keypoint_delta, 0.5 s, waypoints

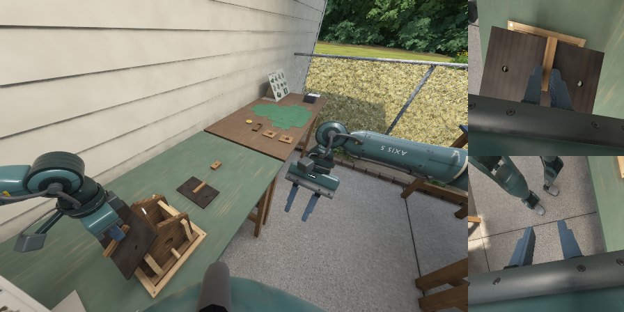R 165 368 233, -29 86 -41, -81 0 59, 34. L -295 395 189, 0 100 0, -82 0 58, 13. Base. Head -5 38. Camera 592, 0 62 79, 100 0 0

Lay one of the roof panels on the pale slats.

R500500500 L501508503512500492491500506
